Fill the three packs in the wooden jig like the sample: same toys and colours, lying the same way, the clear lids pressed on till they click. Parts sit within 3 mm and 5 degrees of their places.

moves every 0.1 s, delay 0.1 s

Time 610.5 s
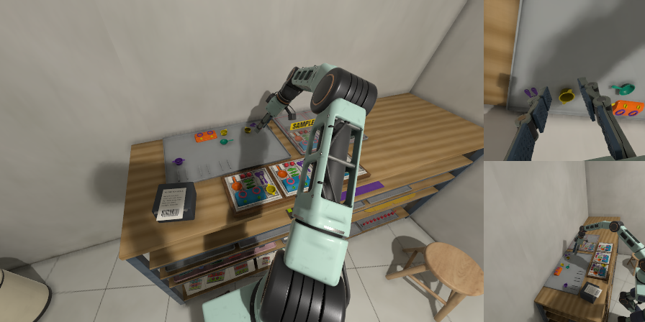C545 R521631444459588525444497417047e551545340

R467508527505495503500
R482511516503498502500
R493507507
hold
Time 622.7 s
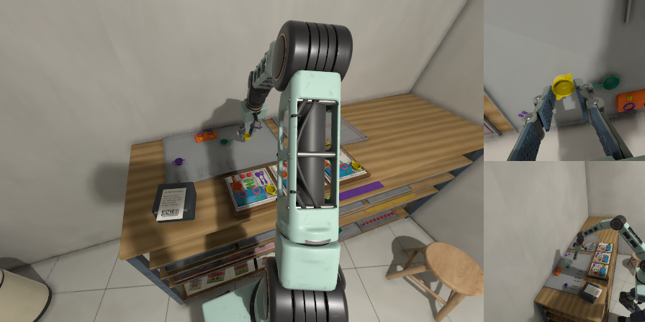C545 R511630421486594530411501455034e531520322

R549500460498488500500
R548501461499488500500
R548501461499488501500
R549500460499488501500
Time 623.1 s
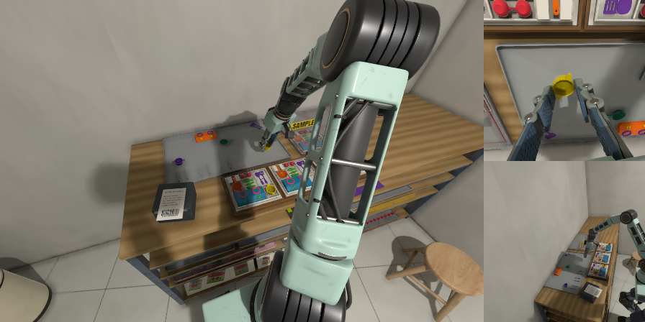C545 R532630404481595527420501440034e545515310

R548500461499488500500
R548501461499489500500
R547501461500490501500
R547501461500490500500
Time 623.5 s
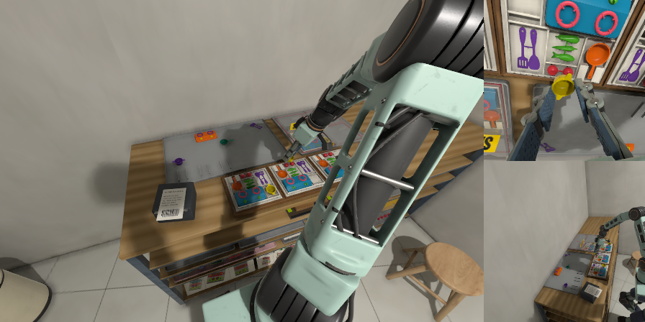C545 R551630389476594523430500428034e552513303

R544501464500491500500
R532503473499494500500
R520505483499496500500
R509504492
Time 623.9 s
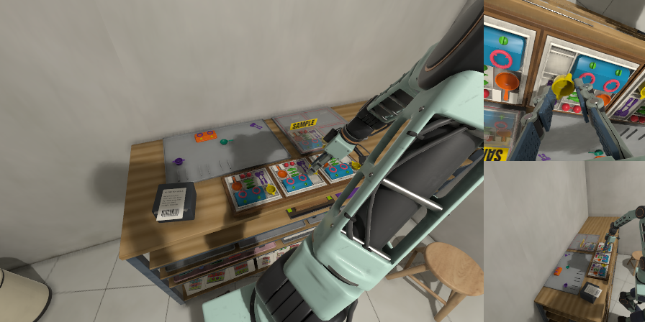C545 R570631373473594521440500420034e560513295

hold
R500500500
hold
hold
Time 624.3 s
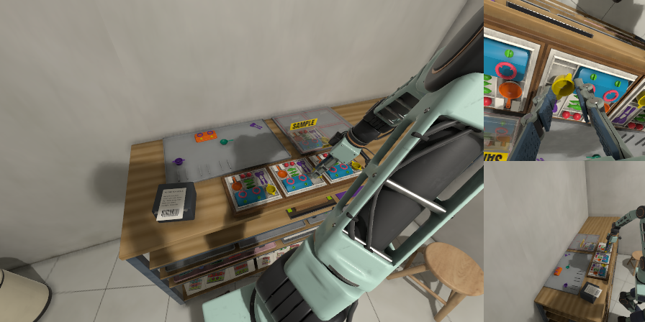C545 R572631372473594520441500419034e560513294

R500505501
R500511502
R500511501
R500508500
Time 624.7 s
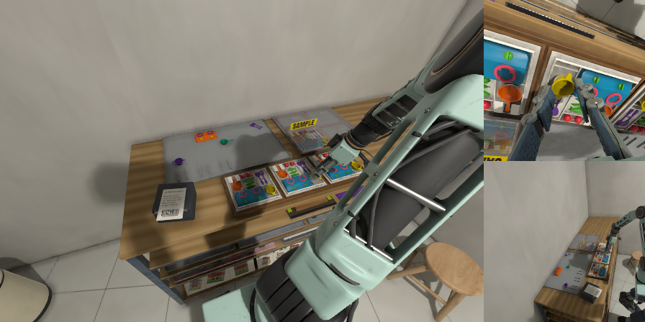C545 R572634372473594520441500419034e561514295

R500505500
R500503500500499500510
R500501500500499500506
hold
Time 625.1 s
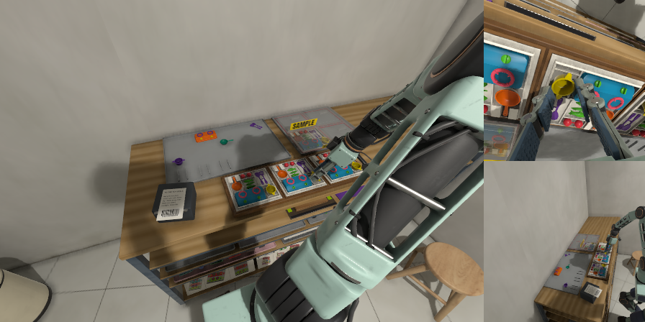C545 R572636372472594520442500418040e563515296

hold
hold
hold
R500494500
R500488500
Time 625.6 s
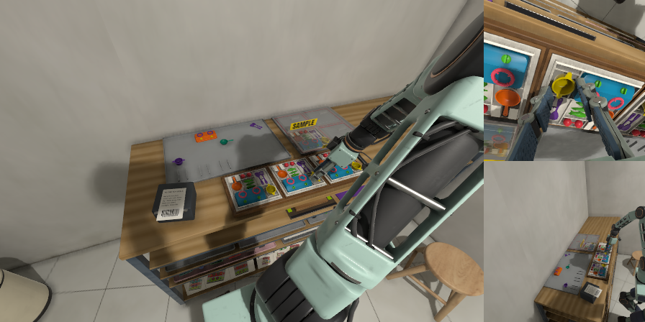C545 R572636372472594520442500418040e563515296

R500486500
R500488500
R500493500
hold
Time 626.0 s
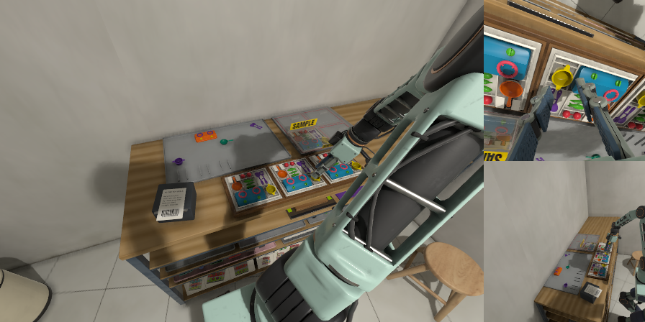C545 R572631372473594520442500418040e560513294

hold
hold
B500499500
B500496500
B500492500
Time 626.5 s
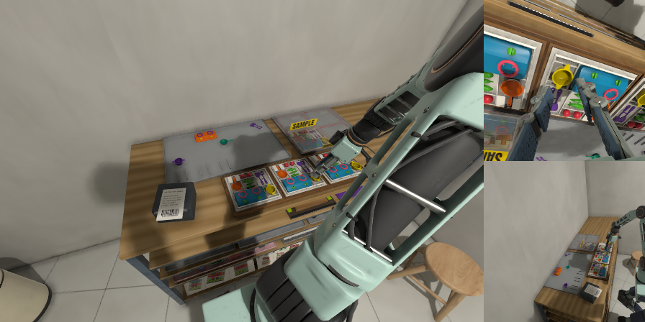C545 R572631372473594520442500418040e560513294

B500488500
B500486500
B500483500
B500480500
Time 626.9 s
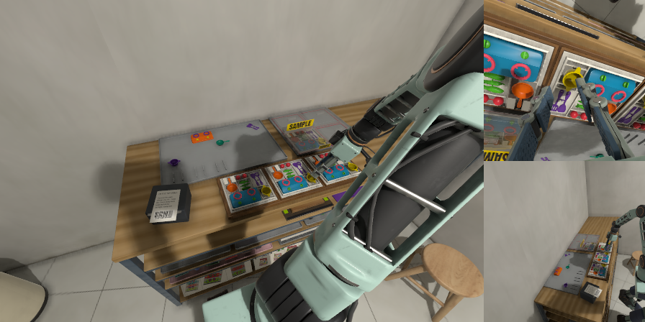C545 R572630372473594520442500418040e560513294

B500477500
B500475500
B500472500
B500470500
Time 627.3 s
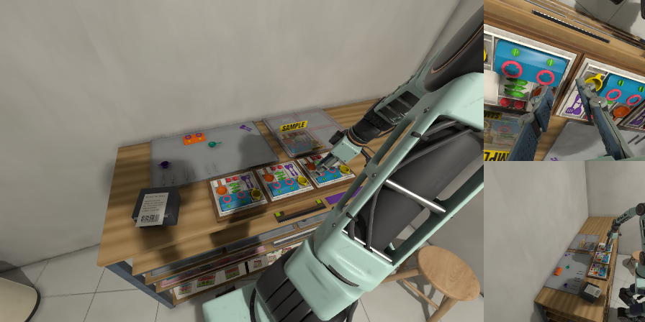C545 R572631372473594520442500418040e560513294

B500469500
B500467500
B500465500
B500464500
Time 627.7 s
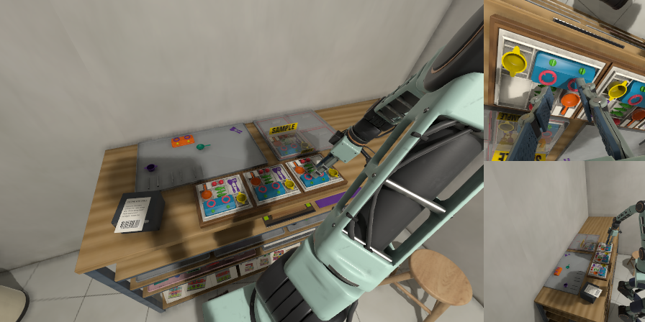C545 R572631372473594520442500418040e558513294

B500463500
B501461500
B501461500
B500462500
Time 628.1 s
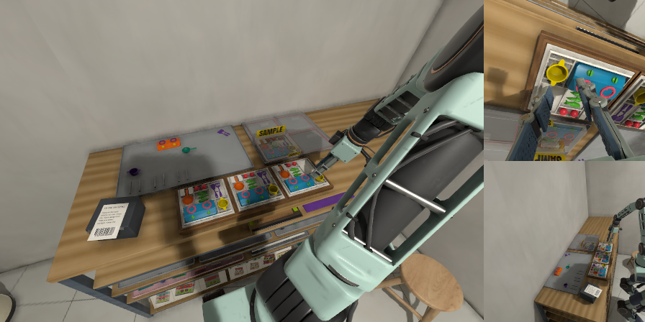C545 R572631372472594520442500418040e560513294

R499499500 B500462500
B500462500
B500463500
B500463500
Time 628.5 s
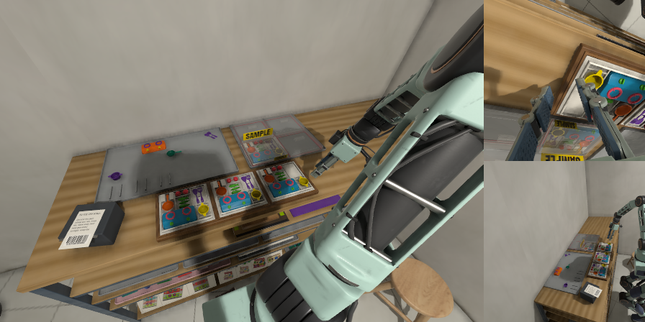C545 R572630372472594520442500418040e558513294

B500464500
B500465500
B500467500
B500469500
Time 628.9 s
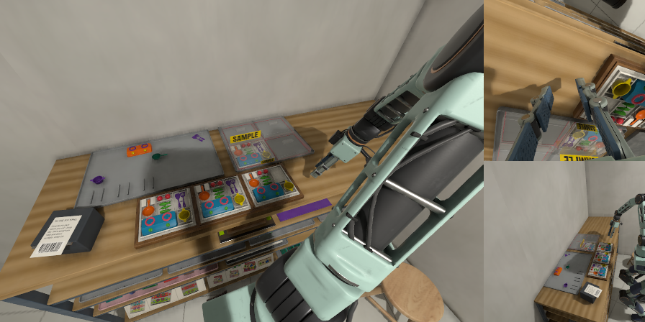C545 R572630372472594520442500418040e560513294

B500471500
B500474500
B500476500
B500478500
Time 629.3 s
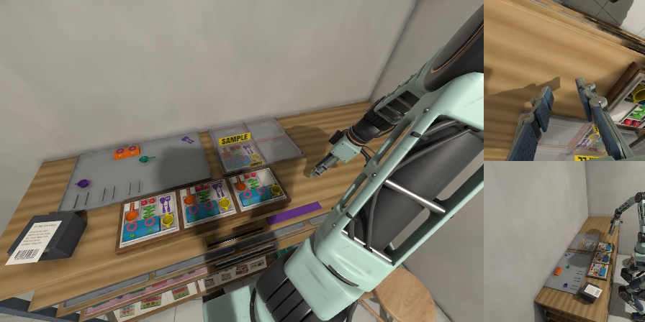C545 R572630372472594520442500418040e560513294

B500481500
B500485500
B500488500
B500491500
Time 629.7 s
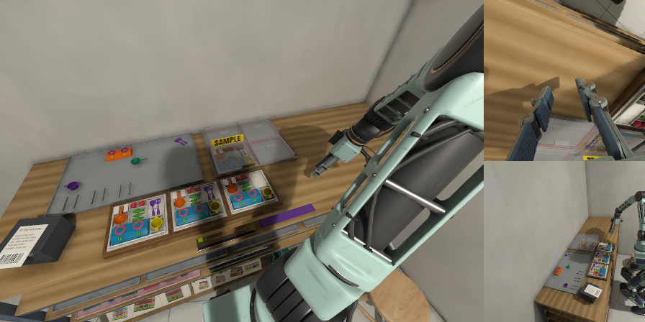C545 R572630372472594520442500418040e559513294

B500494500
B500496500
hold
hold
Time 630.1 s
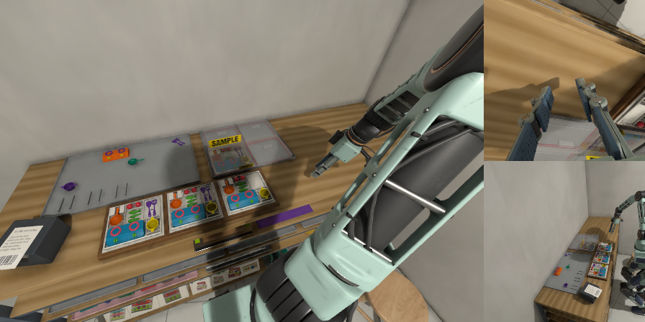C545 R572630372472594520442500418040e560513294

hold
hold
R499498500500500500492
R495489502
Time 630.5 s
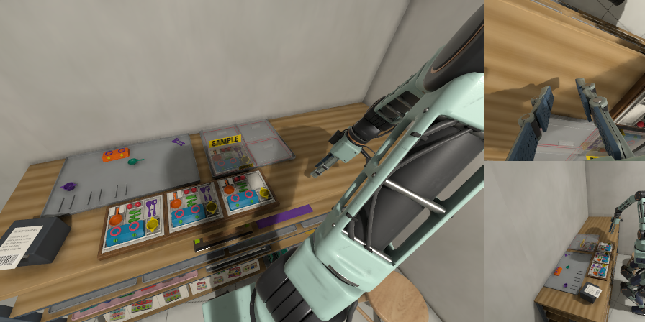C545 R572630372472594520442500418040e560513294

R487480506
R468481514
R449487521
R441495524
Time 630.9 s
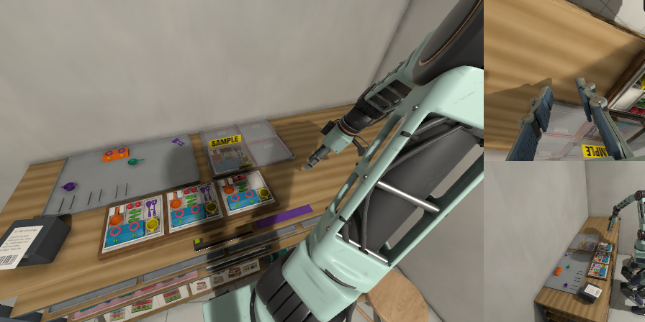C545 R562623377473594520442500419040e555510294

R439499526
R439501526
R439500525
R438499525
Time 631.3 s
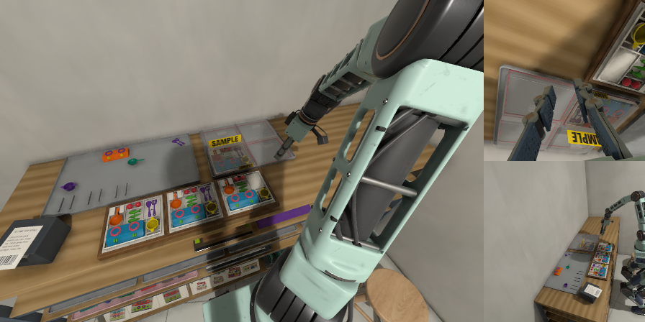C545 R535623387473594519442500418032e547510299

R439500525
R440500525
R440500526
R438500526
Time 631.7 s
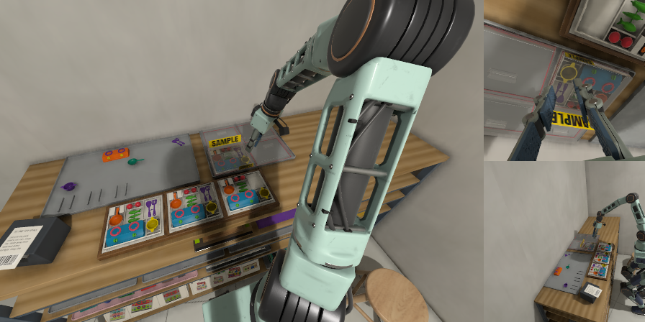C545 R507622398473594519442500418032e539512308

R439500526
R440499525
R438500526
R439500525
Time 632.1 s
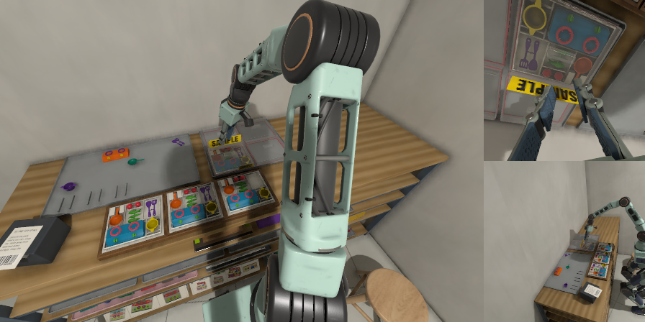C545 R480622409473594518442499418032e529518320

R440500525501501501500
R440500525
R438500526
R439500526
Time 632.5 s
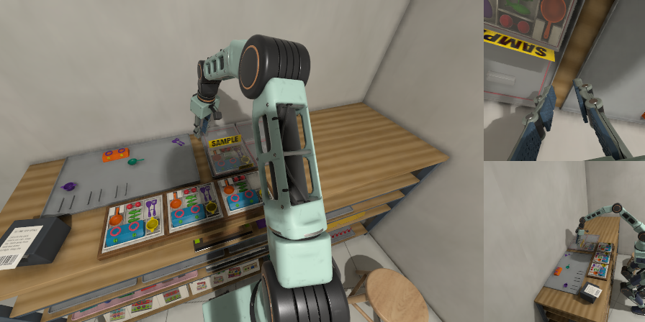C545 R453623420473594518441499419032e514529332

R441503525
R447513522
R454523519
R470527514502500501500
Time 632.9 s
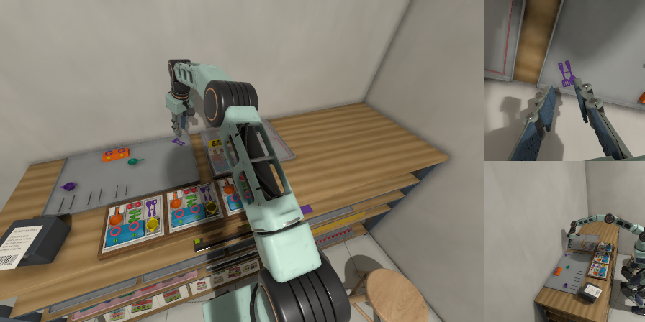C545 R428626430473594518441499419032e495549341

R487525507
R498514503
R500506502
hold
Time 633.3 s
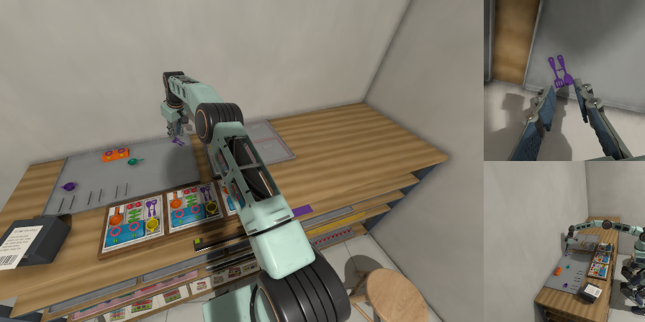C545 R423635432472594519441499419032e488563344

hold
R502508499
R503515498500499500500
R502517499
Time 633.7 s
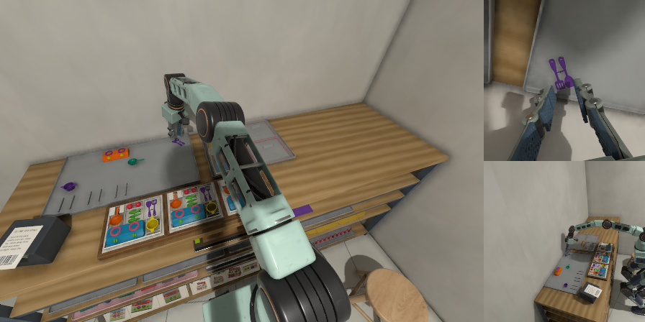C545 R423638432472594520442500419032e489562344

R500514499
R500510500
R500506500
R500504500
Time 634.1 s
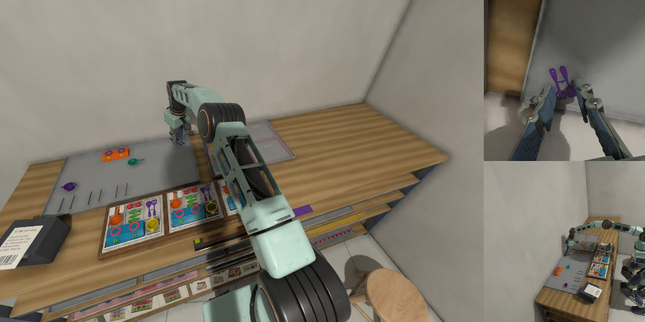C545 R423643432472594520442500419032e489563345

R500503500
R500503500
R500503500500500499487
hold
hold
